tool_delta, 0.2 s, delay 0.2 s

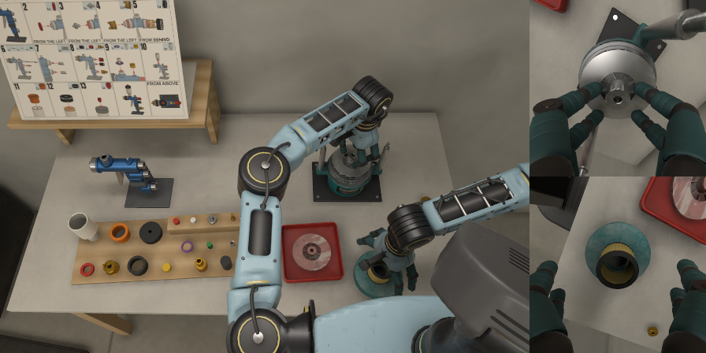R 240 927 285, 0 100 0, -48 0 88, 112, tips 18 -73 127, 19 72 128, -19 72 128, -19 -72 128. L 196 888 562, 0 100 0, -46 0 89, 34, tips 19 25 131, 19 -25 131, -19 -25 131, -19 24 131. Base. Camera 1032, -4 87 49, 100 4 0

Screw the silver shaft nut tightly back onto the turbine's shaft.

R500500500t500499500i500501499m500500500r500500500 L503514500500500366499i500500500m500500500r500500500 B500500500
